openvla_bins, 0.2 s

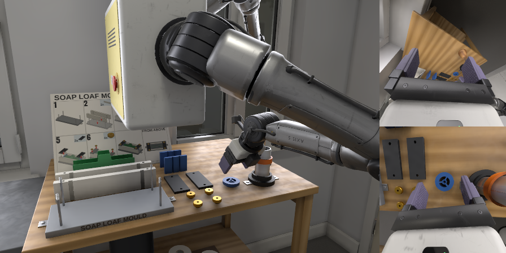R 139 116 818, -29 66 69, 87 -12 48, 72. L 276 -179 1171, 0 97 24, 68 18 -71, 94. Base. Camera 387, 0 -97 -24

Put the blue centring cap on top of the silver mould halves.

125 144 139 128 128 128 196 128 128 128 128 128 128 255 128 128 128
